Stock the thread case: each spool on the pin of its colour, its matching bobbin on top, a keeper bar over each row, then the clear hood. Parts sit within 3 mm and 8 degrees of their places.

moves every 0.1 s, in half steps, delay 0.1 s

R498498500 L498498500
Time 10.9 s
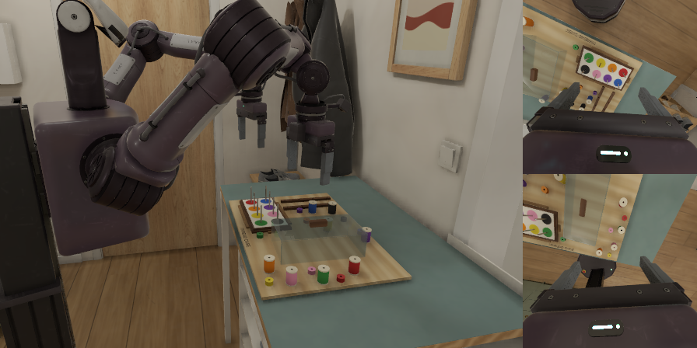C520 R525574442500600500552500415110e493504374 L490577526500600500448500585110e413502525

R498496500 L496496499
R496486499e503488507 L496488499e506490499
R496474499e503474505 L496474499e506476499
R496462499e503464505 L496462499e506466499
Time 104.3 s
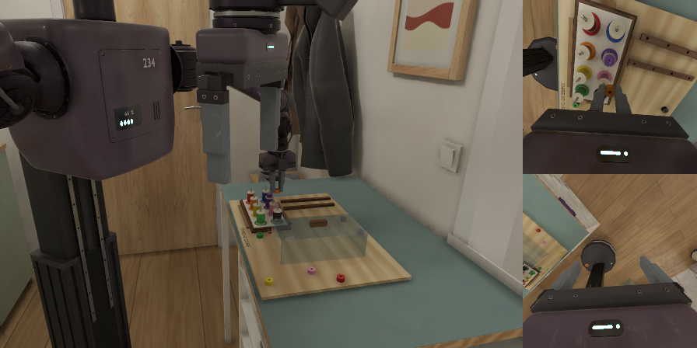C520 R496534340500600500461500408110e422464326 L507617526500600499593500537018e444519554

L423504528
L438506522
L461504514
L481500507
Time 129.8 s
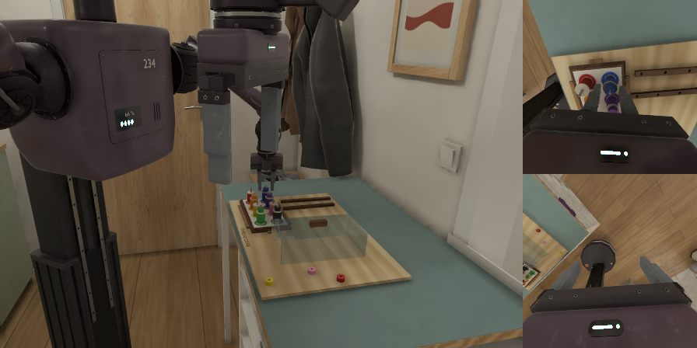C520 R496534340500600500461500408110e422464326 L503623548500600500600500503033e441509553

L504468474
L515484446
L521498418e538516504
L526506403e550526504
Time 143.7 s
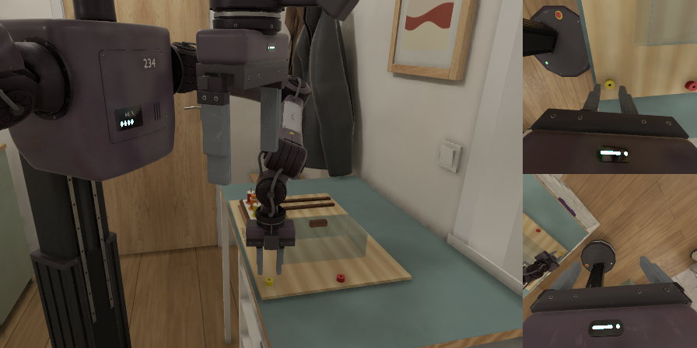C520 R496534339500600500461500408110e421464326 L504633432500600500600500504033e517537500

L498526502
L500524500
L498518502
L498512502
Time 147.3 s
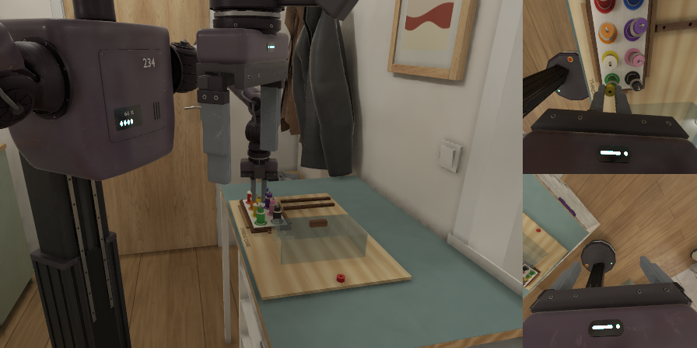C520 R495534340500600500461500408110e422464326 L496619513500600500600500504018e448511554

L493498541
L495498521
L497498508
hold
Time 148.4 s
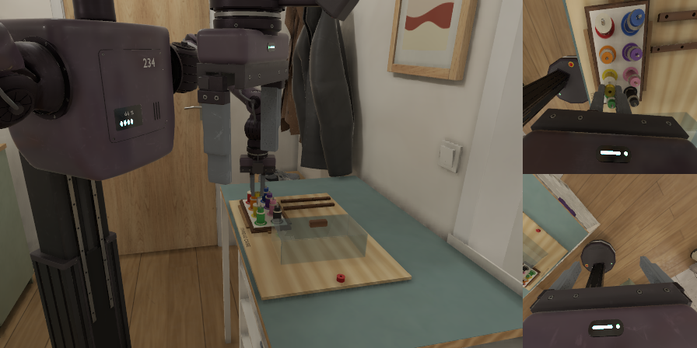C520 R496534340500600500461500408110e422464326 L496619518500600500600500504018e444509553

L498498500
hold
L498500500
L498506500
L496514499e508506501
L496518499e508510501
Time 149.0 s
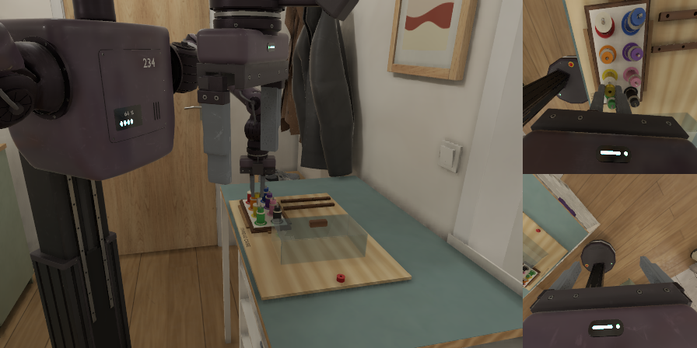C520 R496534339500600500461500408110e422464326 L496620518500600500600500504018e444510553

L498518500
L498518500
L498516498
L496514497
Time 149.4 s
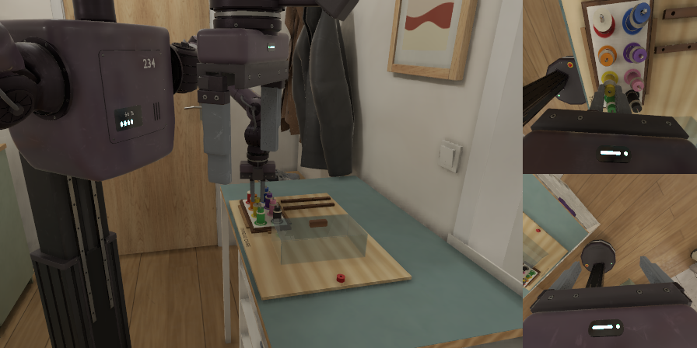C520 R496534340500600500461500408110e422464326 L496625518500600500600500504018e447511554

L496510497500500498515
L498504500
L498500500500500500500
hold
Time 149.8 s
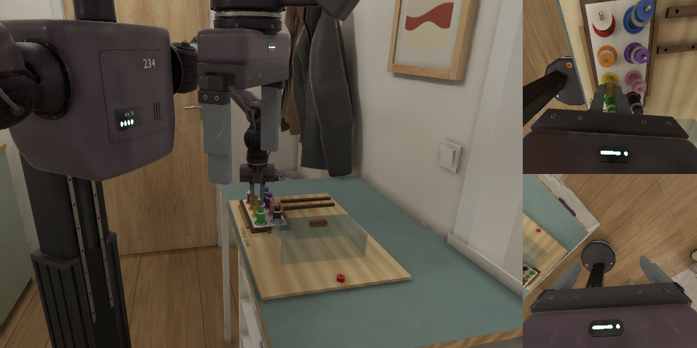C520 R496534339500600500461500408110e422464326 L496626518500600500600500504032e448511554

hold
hold
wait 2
L496474499
L498450498
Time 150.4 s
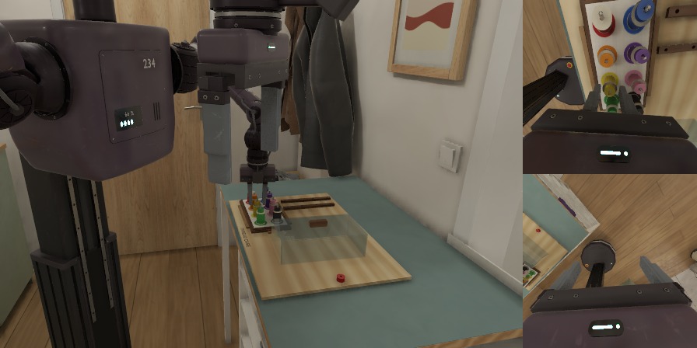C520 R496534340500600500461500408110e422464326 L496624518500600500600500504033e446511554

L502452488
L510466475
L530482452
L546496428
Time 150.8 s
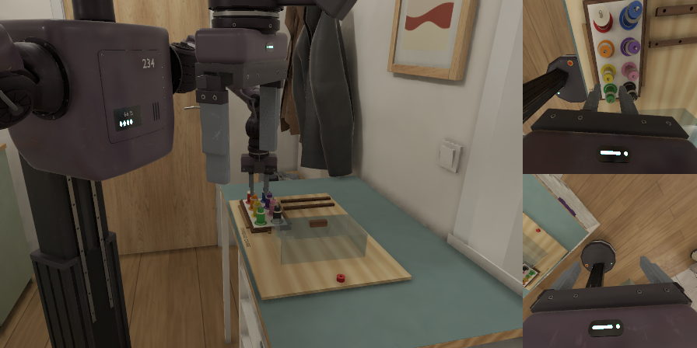C520 R495534339500600500461500408110e422464326 L499617513500600500600500504033e449511554

L554502416
L557500410
L555496410
L553494411
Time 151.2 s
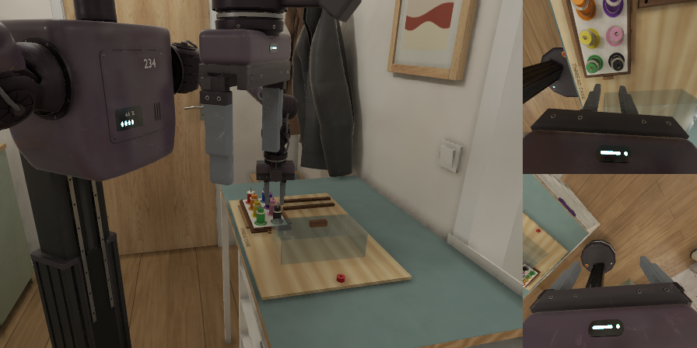C520 R496534339500600500461500408110e422464326 L512617493500600500600500504033e474518549

L553490409
L553486409e603514438
L555488410
L557494412
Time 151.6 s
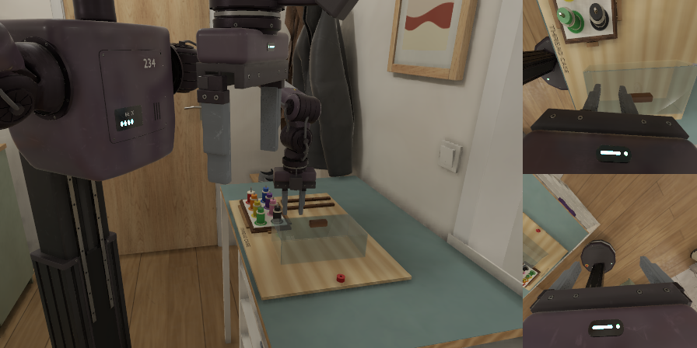C520 R496534339500600500461500408110e422464326 L525615473500600500600500504033e496521536

L555508410
L555520410
L555526410
L552530413
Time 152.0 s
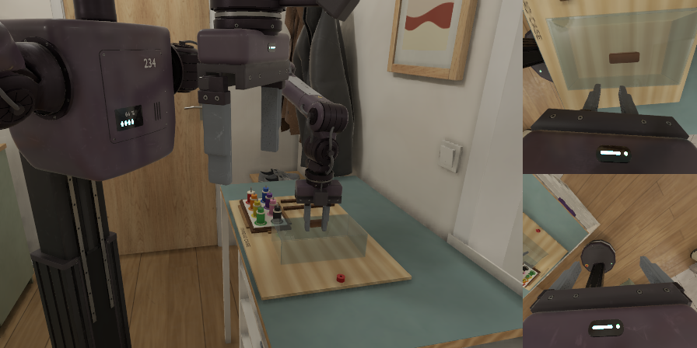C520 R496534339500600500461500408110e421464326 L538619453500600500600500504033e511525517

L549538421e544518406
L544546430
L530546450
L515542472
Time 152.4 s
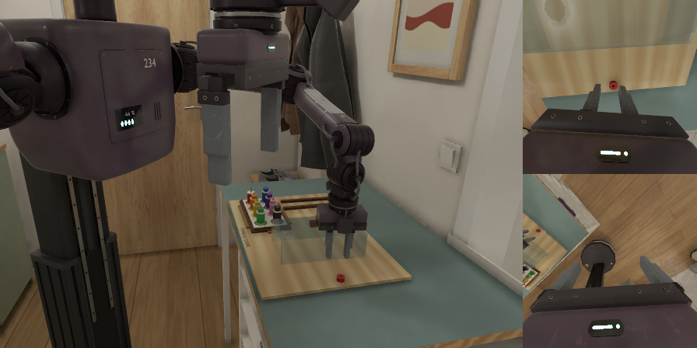C520 R496534339500600500461500408110e421463326 L547629438499600500600501504033e519530499

L506524491
L500508500
hold
hold
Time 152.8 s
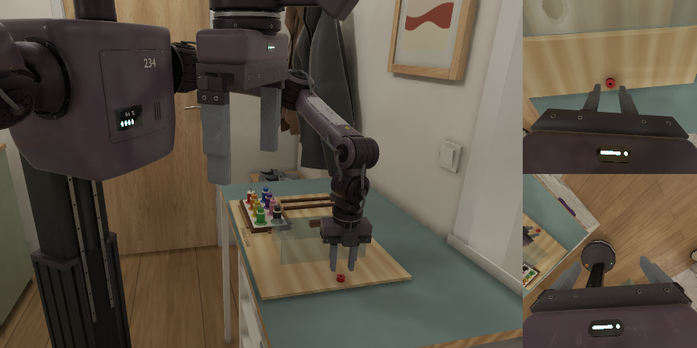C520 R495534339500600500461500408110e421463326 L548632436500600500600500504033e519532497

hold
hold
hold
hold
L497498504
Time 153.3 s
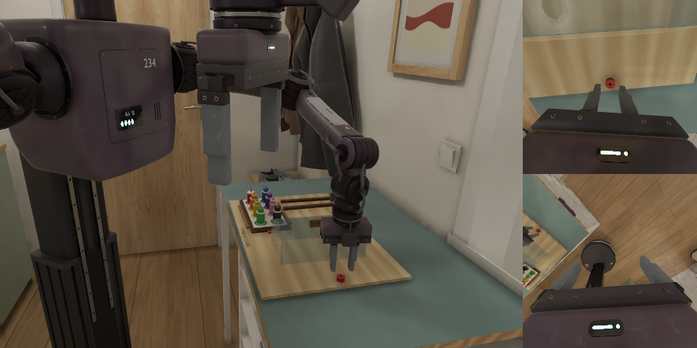C520 R496534339500600500461500408110e421463326 L549632436500600500600500504033e519532497

hold
hold
hold
L498510500
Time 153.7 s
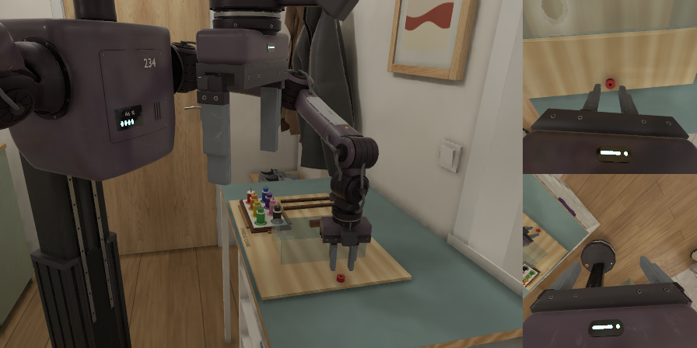C520 R496534339500600500461500408110e421463326 L548632437500600500600500504033e519532497

L498522500
L498526502
L498524502
L498518500
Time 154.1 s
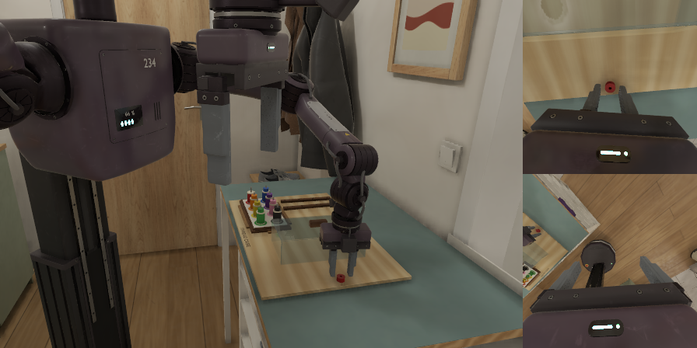C520 R496534339500600500461500408110e421463326 L548638437500600500600500504033e518534496

L500512500
L498506502
hold
hold
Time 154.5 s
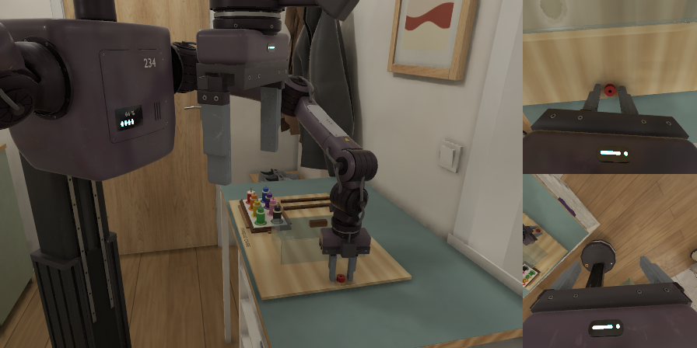C520 R496534339500600500461500408110e421463326 L549639437500600500600500504033e518535495

L498498502500500500467
hold
hold
L498500500
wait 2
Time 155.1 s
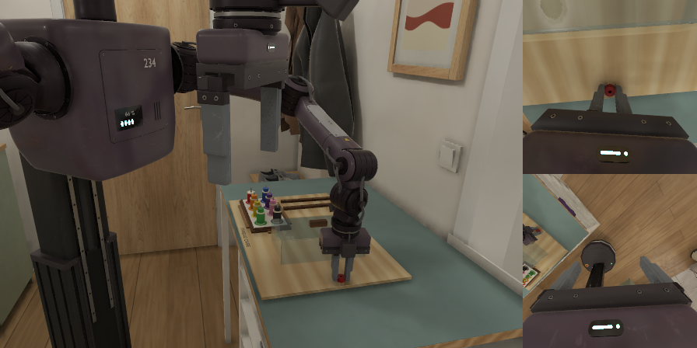C520 R496534339500600500461500408110e421463326 L549639437500600500600500504019e518535495

hold
hold
L496472501
L493440507
L485420528
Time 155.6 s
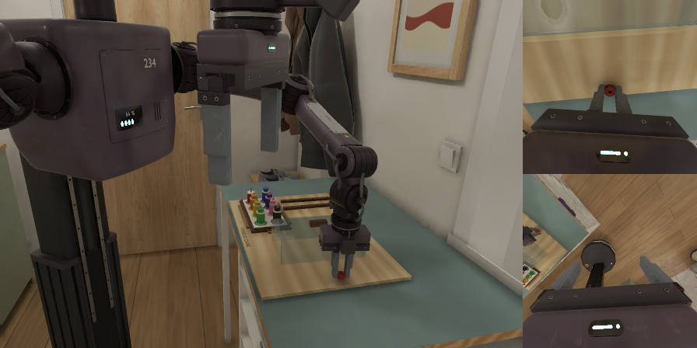C520 R496534339500600500461500408110e421464326 L548633437500600500600500504019e518533498

L471418552e488454563
L458434574e475460579
L449456589
L446468595
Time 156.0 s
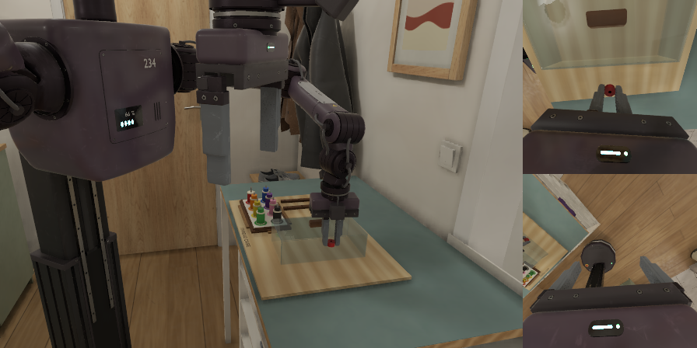C520 R495534339500600500461500408110e421464326 L541620449501600500600499504019e515526511

L448470595
L449470593
L447472593
L447486593
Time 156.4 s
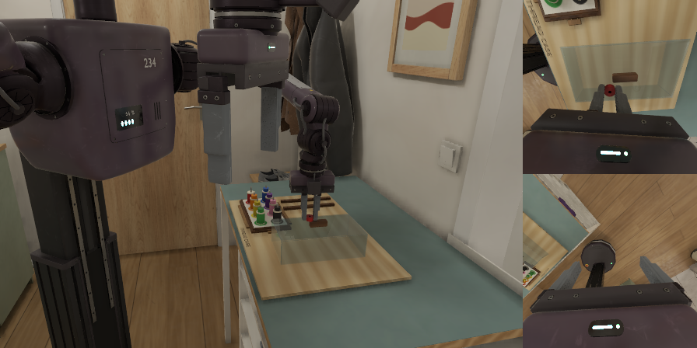C520 R496534339500600500461500408110e421463326 L530613471500600500600500504019e501522531

L447504591
L447518593
L447522593
L447520593
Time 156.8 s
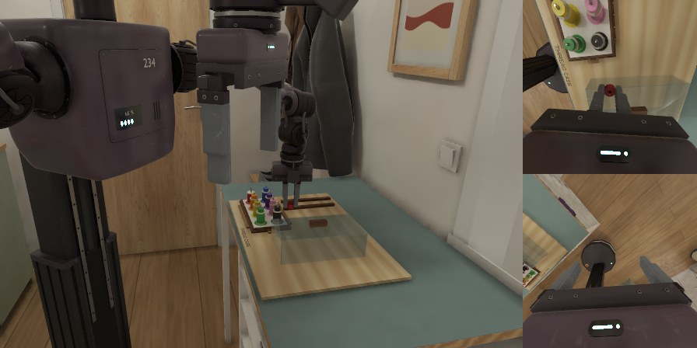C520 R496534340500600500461500408110e422464326 L517616494500600500600500504019e476518548

L447516593e406482531
L447510593e403484523
L447504591e402482515
L447500593
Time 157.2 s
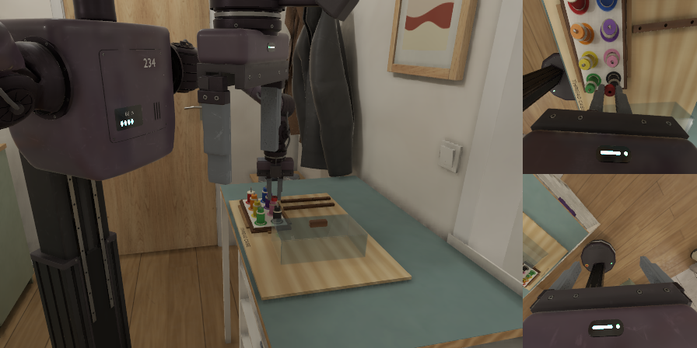C520 R496534340500600500461500408110e422464326 L506618515500600500600500503019e453514554

L447500591
L447500591
L449498589e429478491
L455498576e447486489
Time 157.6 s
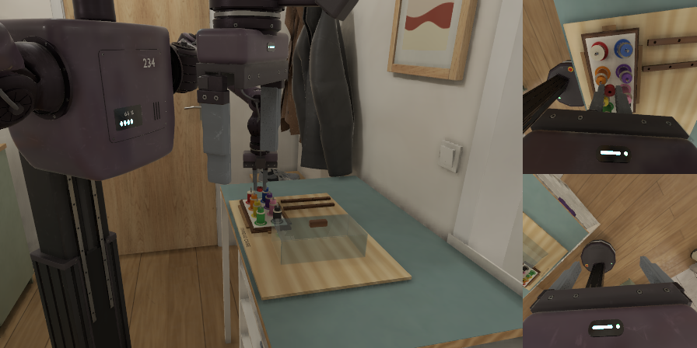C520 R496534339500600500461500408110e422464326 L495619536500600500600500503019e435508552

L464498559e465488490
L476498539
L489498518
L495498507
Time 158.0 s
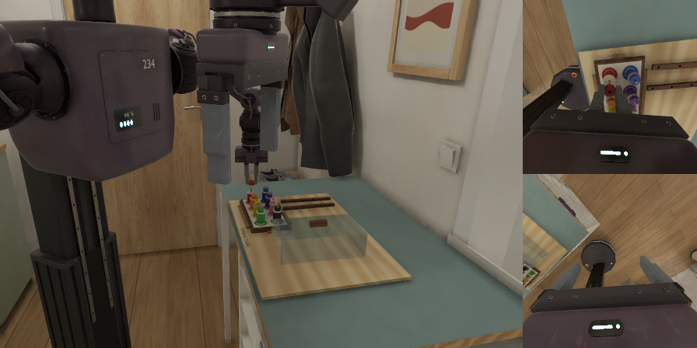C520 R496534340500600500461500408110e422464326 L490619545500600500600500503019e430506551

hold
hold
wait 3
L496500497
hold
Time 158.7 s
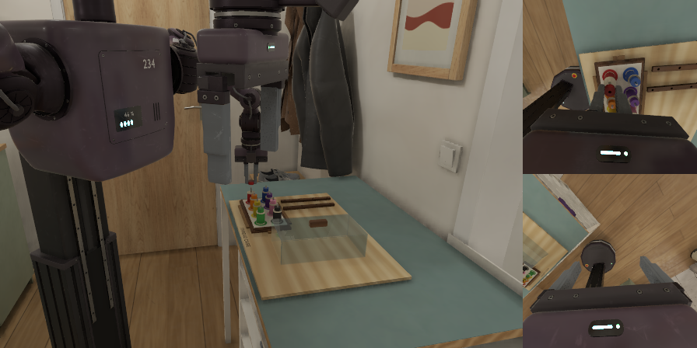C520 R496534340500600500461500408110e422464326 L490619545500600500600500504019e430505551

L498498498
L498498498
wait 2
L498504500
L498510500
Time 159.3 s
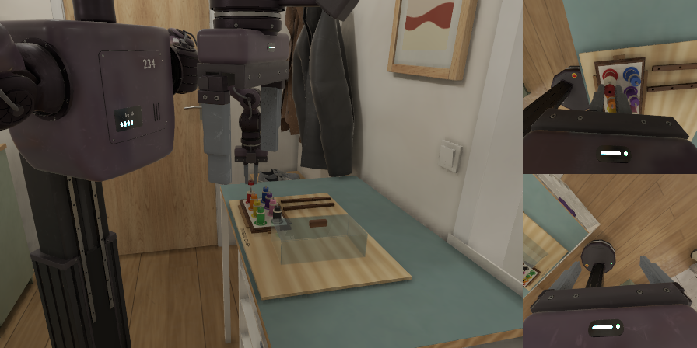C520 R496534339500600500461500408110e422464326 L490619545500600500600500504019e430506551

L498516500
L498520500
L498520500
L498516500
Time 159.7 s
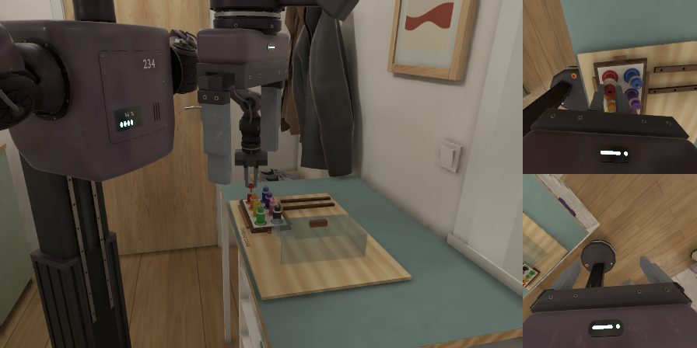C520 R496534340500600500461500408110e422464326 L490623545500600500600500504019e432507552

L498514498
L496512497500500500513
L496508497
hold
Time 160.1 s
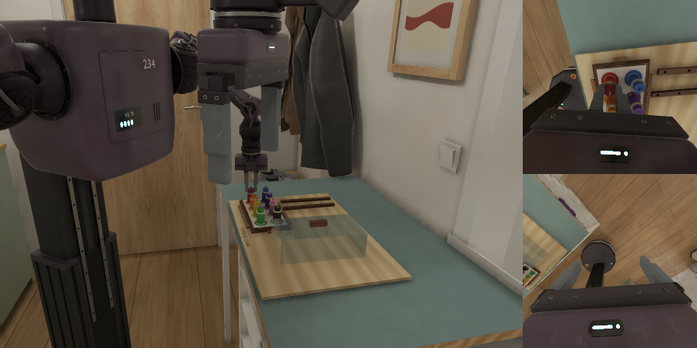C520 R496534339500600500461500408110e422464326 L490626545500600500600500504019e434508552

hold
L498502500
hold
hold
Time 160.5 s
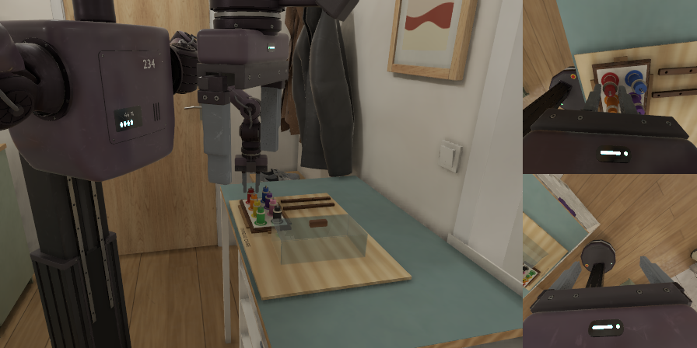C520 R496534340500600500461500408110e422464326 L490627545500600500600500504032e434508552

hold
L496472499e482496497
L498448500e473490494
L502450498500504500500
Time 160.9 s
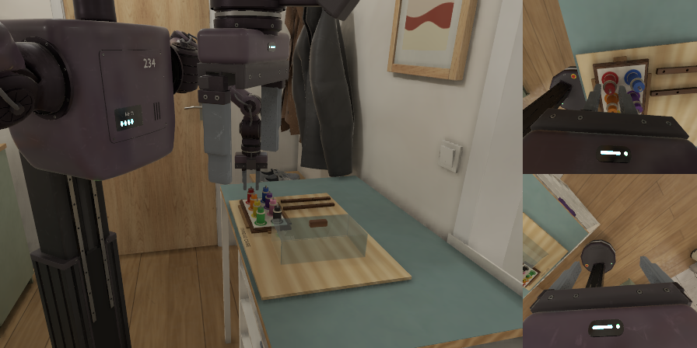C520 R496534340500600500461500408110e422463326 L490621545500600500600500504032e431507551

L509464497500510500495
L523480498500520500500
L537492498500528500500
L543500497500534500500
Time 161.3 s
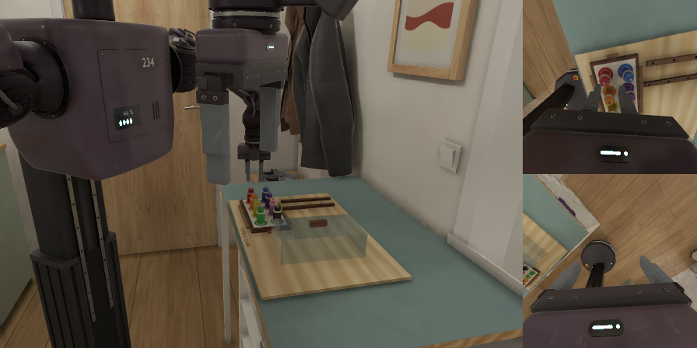C520 R495534339500600500461500408110e422463326 L494616545500600500600500492032e431505551

L545502497500536500500
L543504497500536500500
L543504497500536498500e542512505
L543508497500534498500e546516503
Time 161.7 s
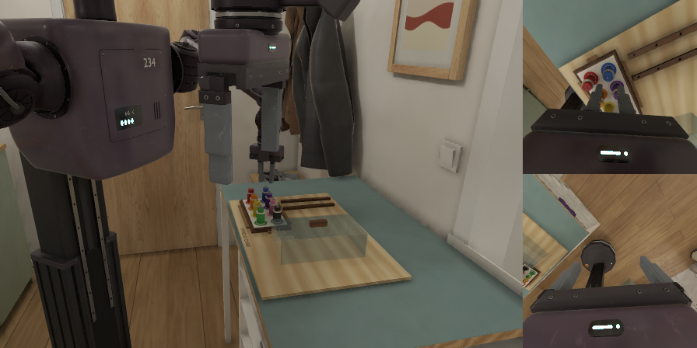C520 R496534340500600500461500408110e422463326 L504617544500600500594500465027e442506553

L545514497500534500500e552516502
L545526497500536500500e555516501
L545538497500536498500
L545546497500536498500
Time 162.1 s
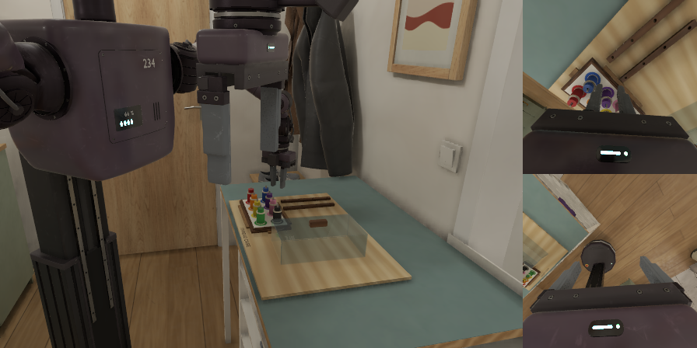C520 R496534340500600500461500408110e422464326 L516623544500600500579500438027e456511553

L543548497500536500500
L543544497500536500500
L545536497500536498500
L543524497502536498500
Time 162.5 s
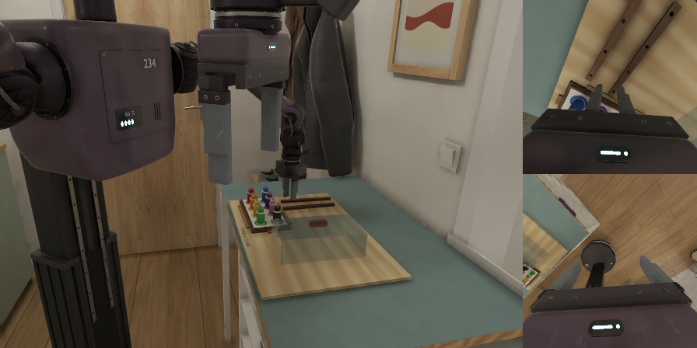C520 R496534339500600500461500408110e422464326 L527634543500600499558500419027e470516550

L543512497500534498500
L543500497500534500500
L543490499500534500500
L537484498500530498500
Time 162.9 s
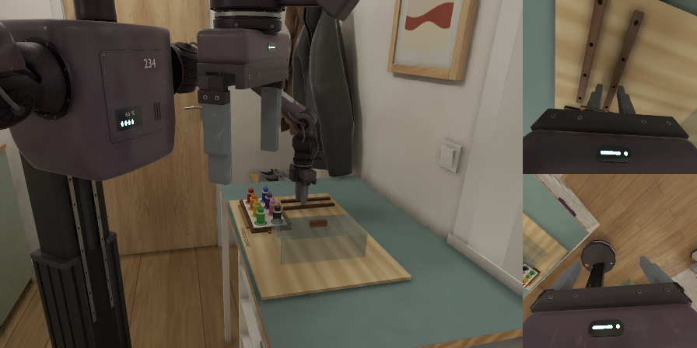C520 R496534339500600500461500408110e421464326 L536635543500600499538500407027e476518548

L529480499500524498500
L517484497500516500500
L508490499
L502494500500502500500
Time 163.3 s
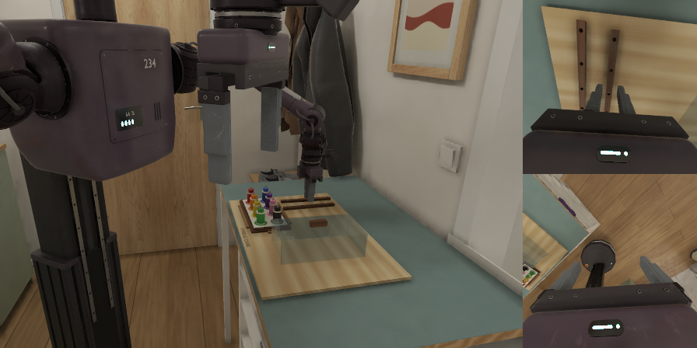C520 R496534339500600500461500408110e421464326 L541632543500600499522499403027e480520546

hold
hold
L498510498502500498500
L498522498
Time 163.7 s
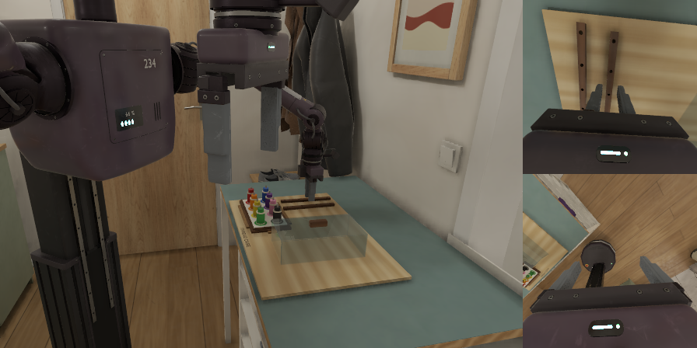C520 R496534340500600500461500408110e421464326 L542633543500600500522500402027e480520546

L496528499
L498528502
L498520500
L496512497
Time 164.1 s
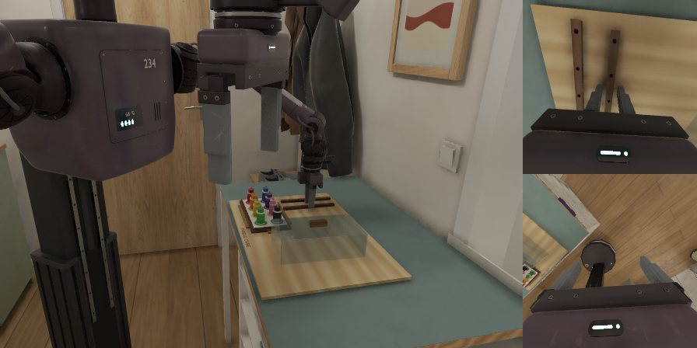C520 R496534339500600500461500408110e421464326 L542639543500600500522500402027e483522545

L496504499
hold
hold
L498498498500500500473
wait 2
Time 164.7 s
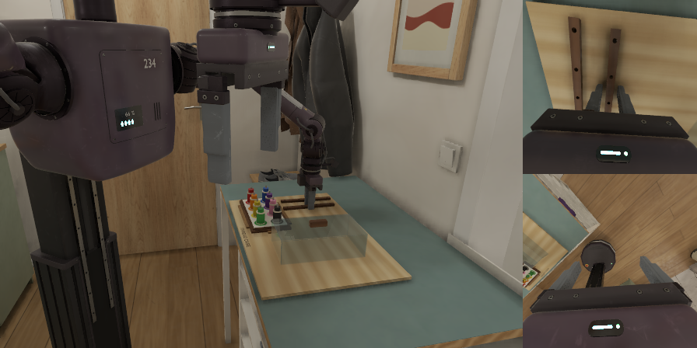C520 R496534339500600500461500408110e421464326 L542640543500600500522500402027e483523544

hold
hold
L496498499
hold
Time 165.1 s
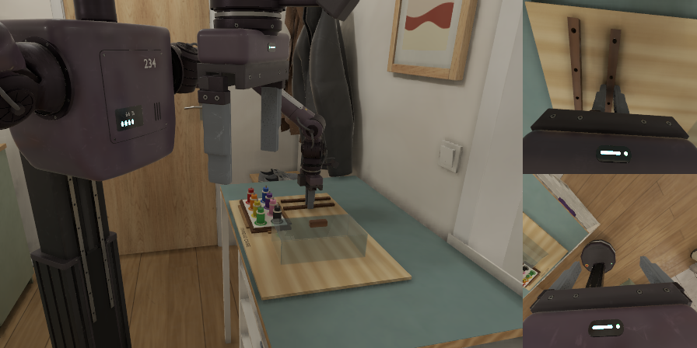C520 R496534339500600500461500408110e421464326 L542640543500600500522500402013e483523544

hold
L498486500
L498474500
L494468497500496500500
L488466496500490500500
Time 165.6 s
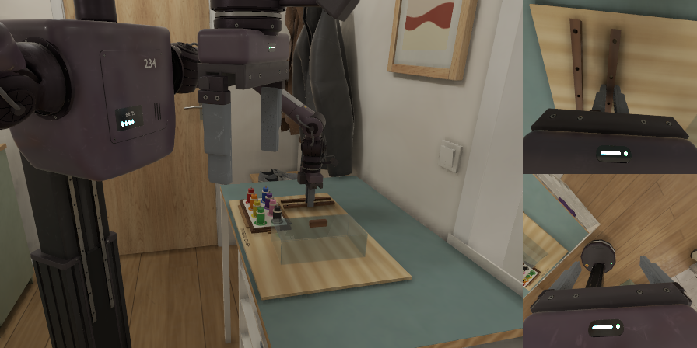C520 R496534339500600500461500408110e421464326 L542637543500600500522500403013e481521546

L483464493500480500500
L475464490500470500500
L470460487500466500500
L470456487500464500500
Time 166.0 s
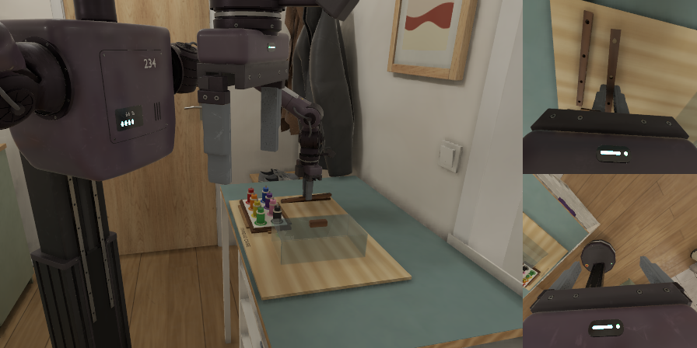C520 R496534339500600500461500408110e421464326 L538629541500600500539500408013e475517549

L470456487500464500500
L470456487500464500500e466492513
L470466487500462500500e468498509
L470476487498462500500
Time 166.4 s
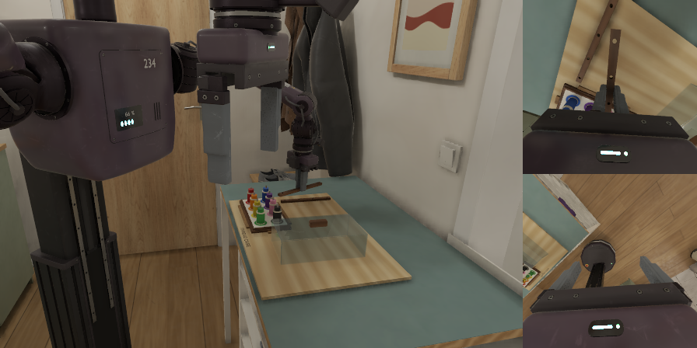C520 R496534339500600500461500408110e422464326 L531620538501600500563500423013e466515551

L468488487500464502500
L470498487500464500500
L470504487500464500500
L470504487500464500500
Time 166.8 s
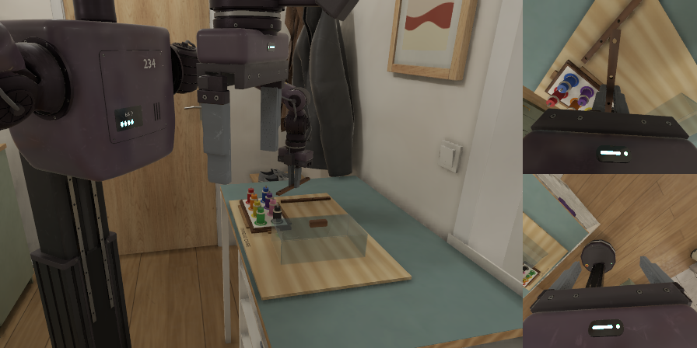C520 R496534339500600500461500408110e422464326 L525618536500600500583500444013e461513552

L470502487500462500500
L468498487500462500500
L470498487500464500500
L470498487500464500500e481504503
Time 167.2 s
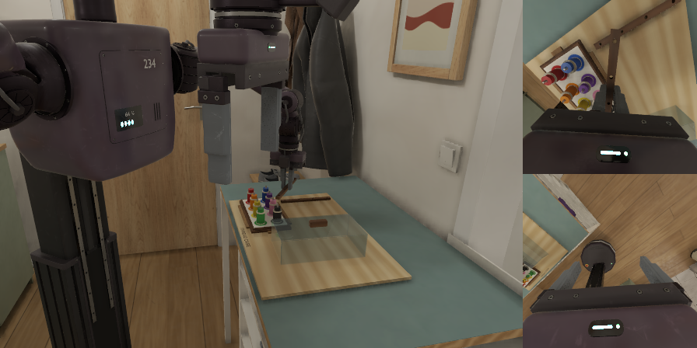C520 R496534339500600500461500408110e422464326 L519619533500600500595500470013e457512553

L470498487498464500500
L470498487498464500500
L469500489500464500500
L472498487500464500500
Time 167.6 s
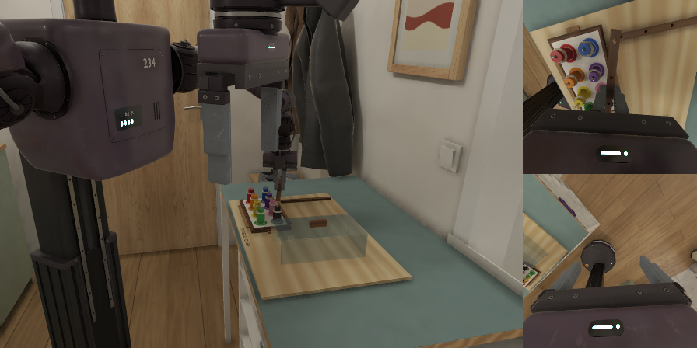C520 R496534340500600500461500408110e422464326 L512619530500600500600500498013e452512554

L474498488500470500500
L479498491500476500500
L485498495500484500500
L490498496500492500500
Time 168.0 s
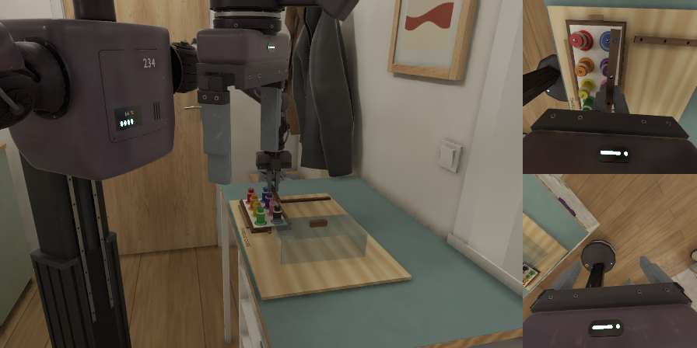C520 R496534339500600500461500408110e422464326 L508619528500600500598500520013e449512554

hold
hold
L498504500
L496510499
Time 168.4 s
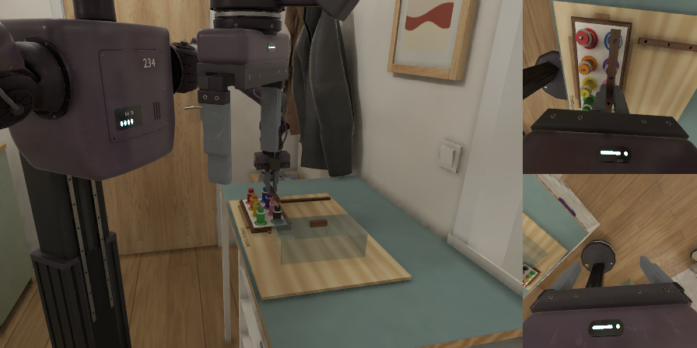C520 R496534340500600500461500408110e422464326 L507619528500600500598500522013e448511554

L496518499500498500500
L498524500e514510500
L498516500
hold
